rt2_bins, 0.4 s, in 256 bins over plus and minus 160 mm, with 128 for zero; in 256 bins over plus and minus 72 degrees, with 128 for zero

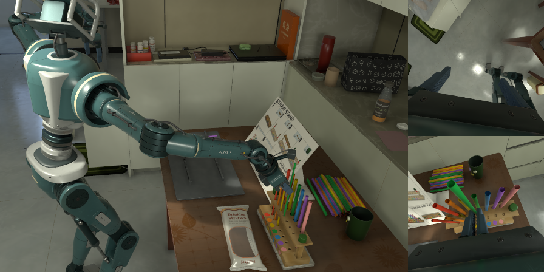R 417 -741 980, 56 -32 -76, -50 -87 0, 5. L 353 441 1096, 0 0 -100, 0 -100 0, 110. Base. Camera -463 -1267 1766, 58 63 -52, 75 -66 4

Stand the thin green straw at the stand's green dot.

0 128 128 115 128 128 128 255 128 128 128 128 128 128 0 128 128 128
